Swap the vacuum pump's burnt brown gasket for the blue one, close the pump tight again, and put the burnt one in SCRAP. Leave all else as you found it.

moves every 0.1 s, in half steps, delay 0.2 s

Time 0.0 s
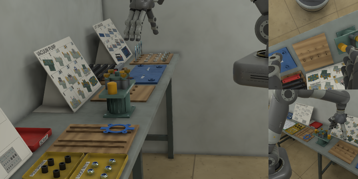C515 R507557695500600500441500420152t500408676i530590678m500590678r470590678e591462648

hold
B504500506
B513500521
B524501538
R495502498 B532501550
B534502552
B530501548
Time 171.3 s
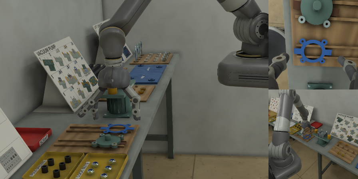C515 R476613588498600500402498518130t500423677i530620661m500577679r470624657e547476609

Rt500499500i500503497
R500504500i500503497
R500518500i500504497
R498530501
R498534501
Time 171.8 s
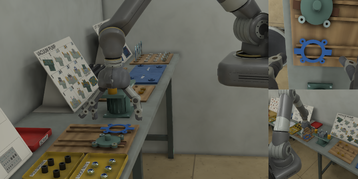C515 R476613588499600500402499518136t500419676i530616664m500578678r470624657e547477609

R498532501i500505496
R500528500i500505496
R500522500i500504496
R500512500
Ri500503497
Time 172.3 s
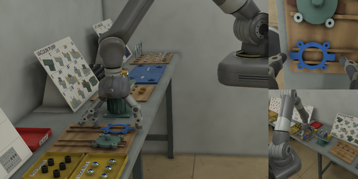C515 R476622588499600500402499518136t500419676i530622659m500578678r470624657e542481607

hold
Rt500505500i500503497m500496500
hold
Rm500496500
Rt500502500m500496500
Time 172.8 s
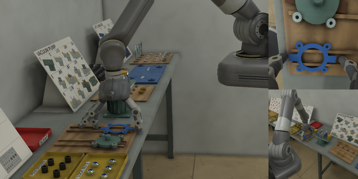C515 R476623588499600500402499518132t500421676i530622660m500577678r470624657e541482607

Rt500502500m500496500
Rt500502500m500496500
Rt500503500m500496500
Rt500504500m500496500
Rm500495500
Rt500501500m500497500r500499501
Ri500502498r500496504
Ri500501499r500494505
Rt500503501i500500499m500496501r500495504
hold
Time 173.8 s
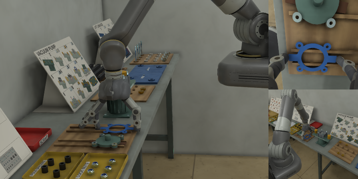C515 R476623588499600500402499518121t500425676i530620661m500570678r470624658e541482607

Ri500502498r500497502
R500496500
R500486500
R500476500
R500472500
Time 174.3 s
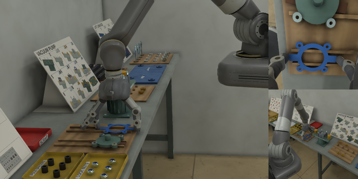C515 R476623588499600500402499518120t500426676i530615665m500570678r470617663e542482607

R500474500
hold
hold
R500500500
hold
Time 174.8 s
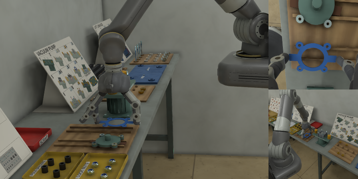C515 R476617588498600500402498518120t500426676i530615665m500570678r470616664e544479608

R499494503
R496480511e511490499
R492462520
R489442528
R485432534
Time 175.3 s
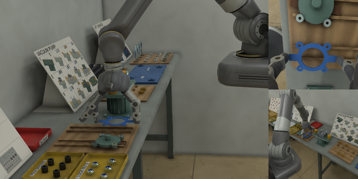C515 R476615589499600500402498518120t500426676i530615665m500570678r470616664e545478608

R485424538
R485422538
R485422543499500498500
R486426549
R493436559
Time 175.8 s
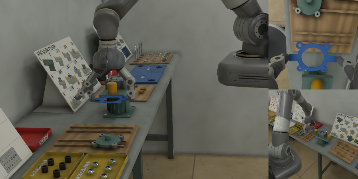C515 R472596598498600500402498518120t500426676i530615665m500570678r470616664e553471614

R500446569
R506460580
R511474586501502497500
R516486588
R520494586500502500500
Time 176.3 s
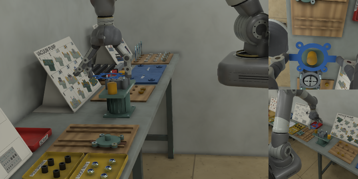C515 R471580616499600500402499518120t500426676i530615665m500570678r470616664e559465622

R520498582500502500500
R517502572
R513508554
R509512536502502499500
R504518518
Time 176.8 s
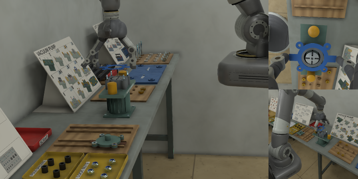C515 R476578639499600499402499519120t500426676i530615665m500570678r470616664e563463630

R501522506
R500516500
R500504500
hold
hold
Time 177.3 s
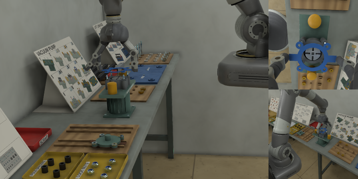C515 R477582644500600500402500520120t500426676i530615665m500570678r470616664e562464631

R500508500
R499518498498500501500
R499518498
R501516502
R501514502
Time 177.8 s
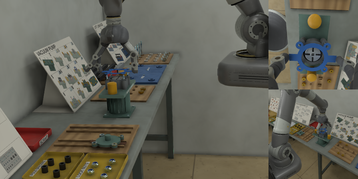C515 R477584643499600500402499520120t500426676i530615665m500570678r470616664e561464631

R500514500
hold
R500502500
hold
hold
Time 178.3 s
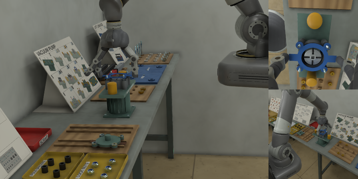C515 R477588644499600499402499520120t500426676i530615665m500570678r470616664e559465631

hold
R500502500
R500506500
R500508500
R500510500
R502510499
hold
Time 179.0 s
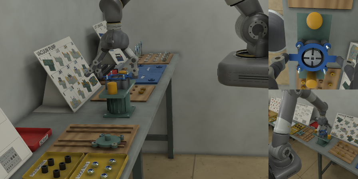C515 R477589644499600499402499520120t500426676i530615665m500570678r470616664e559465631

R500502500
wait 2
R501500502499498498500t500502500i500504497m500497500
Rt500501500i500501499m500499500
R500500500500500500500t500499500i500501500m500501500
Rt500498500i500499501m500502500
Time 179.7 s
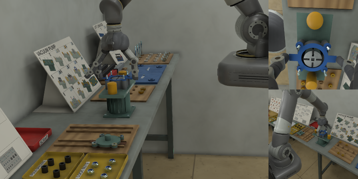C515 R477590644500600499402500520121t500426676i530615665m500570678r470616664e558466632

Rt500496500i500499501m500503500
Rt500495500m500505500
Rt500495500i500504497m500507500r500504497
Rt500497500i500507494m500505500r500506495
Rr500507495
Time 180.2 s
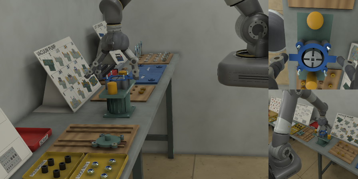C515 R477590644500600499402500520128t500422676i530616665m500573678r470616664e558466632

Rr500505496
R500496500i500505496
R500476500r500501499
R501458497t500505500i500504496m500496500
R498460479t500512500m500489500
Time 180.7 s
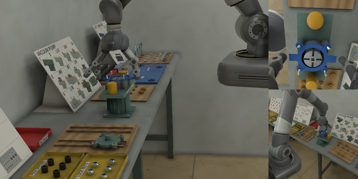C515 R477590644500600499402500520135t500419676i530620661m500578678r470624658e558466632

R495478453500502500500m500489500
R493506421t500509500m500489500
R492530397502502499500t500505500m500488500
R490540389502504499500t500505500m500488500
R490540389500504500500t500506500m500488500
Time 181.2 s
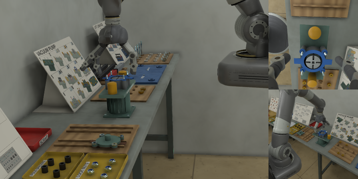C515 R476584633499600499402499521113t500430676i530624657m500567678r470624657e561464628

R493540390t500508500m500488500
R492540388498502501500t500509500m500488500
R490540389500504500500t500509500m500488500
R491540391500504500500t500509500m500488500
R490540389t500509500m500488500
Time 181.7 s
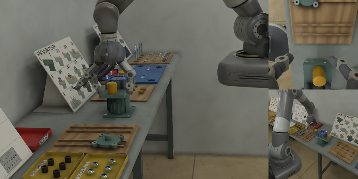C515 R473595602500600500403500524087t500438676i530624657m500548678r470624657e553470616

R490540389499502503500t500509500m500488500
R492540393499504503500t500511500m500488500e481540438
R492536397498504501500t500512500m500495500
R493528417t500512500m500495500
R496520442t500512500
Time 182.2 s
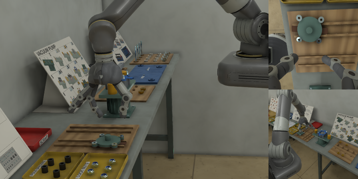C515 R471606571500600500404500527057t500451676i530624657m500531678r470624657e546480600

R499510471t500513500
Rt500502499m500497499
Rt500504499i500498502m500493498r500498502
Rt500503500i500501500m500499500r500501500
R500500500t500506499i500499501m500496499r500499501
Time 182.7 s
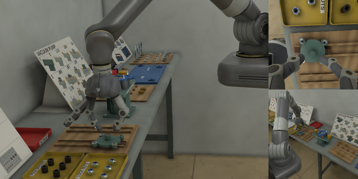C515 R470611558500600500404500528036t500467676i530624657m500526678r470624657e543486593

Rt500509498i500494505m500492497r500496504
Rt500501500i500500499m500502501r500500499
Rt500501501i500505496m500506502r500502498
Ri500505496
Ri500505496
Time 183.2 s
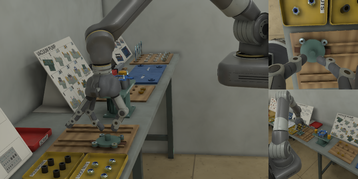C515 R470611558500600500404500528022t500473675i530618663m500518676r470621660e543486593

Rt500501500i500502498m500501500
R500502500
R499514498i500502498
R501528497i500503497
R501532497
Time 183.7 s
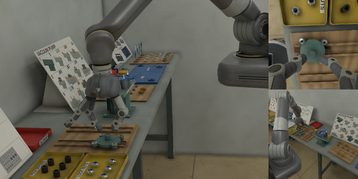C515 R470612558500600500404500528030t500472676i530622659m500525678r470625657e543486593

R500526500
R500514500
R500504500
hold
Rt500505500i500502498m500495500
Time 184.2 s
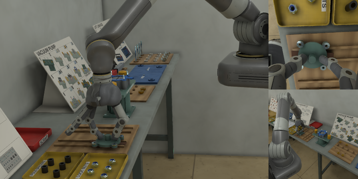C515 R470618557500600500404500528030t500472676i530622659m500525678r470625657e541490592

hold
Rt500505500m500495500
Rt500505500i500503497m500495500
Rt500505500m500495500
Rt500500499m500495500
Rt500502499m500497499
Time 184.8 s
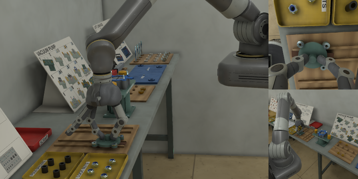C515 R470618557500600500404500528018t500478676i530621660m500519678r470625657e541490592

Rt500505498i500502498m500492497r500497503
Rt500510497i500498502m500488495r500493506
Rt500510496i500494505m500486494r500493506
Rt500510496i500492506m500486494r500492506
Rt500510497i500492506r500492506
Ri500494504r500492506
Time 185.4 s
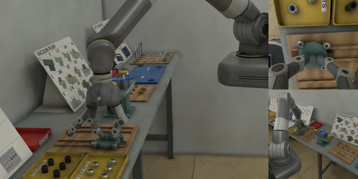C515 R470618557500600500404500528014t500479675i530617664m500517678r470618662e541490592

Rt500509497i500495503r500492505
Ri500495503r500492505
R500502500t500512495i500495503m500481492r500493504
R501508502t500513495i500494503r500492504
R501510502500496500500i500495503m500480491
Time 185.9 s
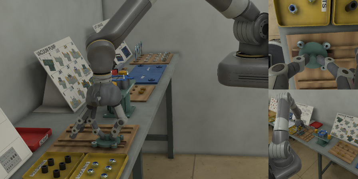C515 R470618557500600500404500528014t500480675i530607670m500517678r470606671e541490592

R500508500502486499500i500495502r500494503
R500508500502478499500i500495502r500494503
R501508502500476500500
R501508502500476500500i500495502
R501508502500474500500
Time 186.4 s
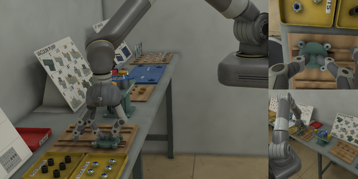C515 R469618557500600500401500517013t500480675i530598675m500517678r470597675e540490592

R501504502500480500500
R503494501
R503484501
R500474500500498500500
R500472500
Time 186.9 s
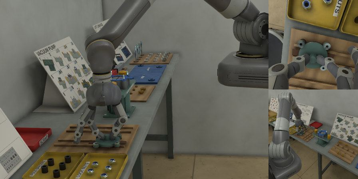C515 R470618557500600500400500501013t500480675i530595676m500517678r470595676e539490594

R500474500
R500480500
hold
hold
hold
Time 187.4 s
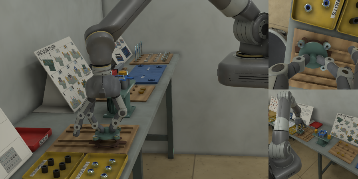C515 R470612557500600500400500501013t500480675i530595676m500517678r470595676e542487595

R503488519
R503474538
R506460557
R507452570
R507448579
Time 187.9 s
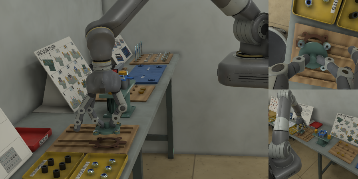C515 R470608563500600500400500501013t500480675i530595676m500517678r470595676e543484598

R507446583
R507446583
R506446581
R506446581
R507446583
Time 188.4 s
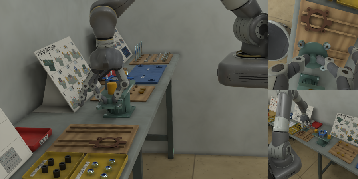C515 R472594585500600499400500501013t500480675i530595676m500517678r470595676e551473610

R506446581
R507448583
R508454585502504499500
R508460590502506499500
R507472592502508499500
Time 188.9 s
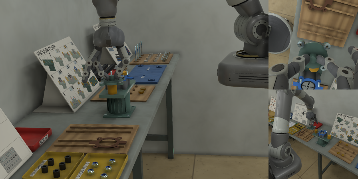C515 R474579608500600500400500501013t500480675i530595676m500517678r470595676e560465620

R508482594500510500500
R508492594500512500500
R508496590502514499500
R507504570501512497500
R504508549500508500500
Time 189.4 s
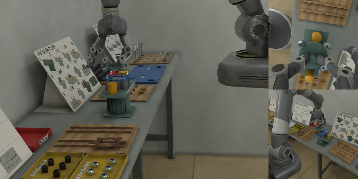C515 R476574634500600500401500510013t500480675i530595676m500517678r470595676e565462628

R502518528500504500500
R503524510502502499500
R500516500
R499504498
hold
